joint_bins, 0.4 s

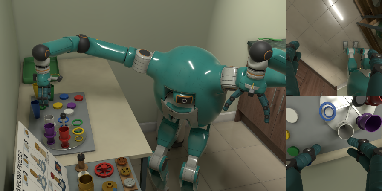R joints 118 97 -79 75 102 -99 -20, 521 -518 936, -1 0 -100, 90 43 0, 51, tips 0 -35 146, 12 33 146, -12 34 147. L joints 155 92 -89 96 -62 115 -50, 446 341 1092, 0 0 -100, 0 -100 0, 126, tips 0 75 145, 12 -74 147, -12 -74 147. Torso joints 338. Base. Camera 1511 384 1692, -80 -34 -49, -42 91 5

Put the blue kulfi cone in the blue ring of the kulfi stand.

109 148 129 103 129 134 38 105 128 128 128 128 128 128 128 128 128 128 128 128 128 128 128 128 255 128 128 128 128 128 128 128 128 128 128 128 128 128
